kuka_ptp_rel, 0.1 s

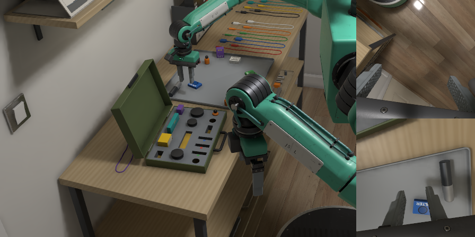R joints 90 49 -105 90 -90 75 -33, 629 -323 82, -1 0 -100, 96 -29 -1, 34. L joints 112 96 -83 125 106 -115 49, 341 490 343, 0 0 -100, -30 95 0, 110. Torso joints 660. Base. Camera 295 1333 1118, 18 -79 -59, -98 -16 -10

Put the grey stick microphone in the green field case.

R: PTP_REL {A1 -0.38, A2 -1.13, A3 0.06, A4 -3.45, A5 0.81, A6 -0.18, A7 -2.87}
L: PTP_REL {A1 0.06, A2 -0.03, A3 0.07, A4 -0.05, A5 0.07, A6 -0.10, A7 0.01}
